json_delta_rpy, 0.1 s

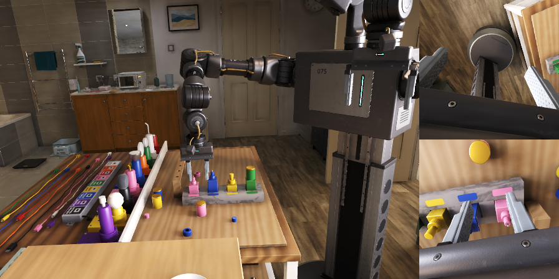R 525 -289 129, 0 0 -100, 80 -59 0, 47. L 380 220 432, 0 0 -100, 23 -97 0, 110. Base. Camera 1113 508 580, -60 -74 -30, -77 64 -5

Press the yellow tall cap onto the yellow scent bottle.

{"right": {"position": {"x": 15.5, "y": -14.0, "z": -4.2}, "rotation": {"roll": -0.1, "pitch": 0.0, "yaw": 3.3}}}
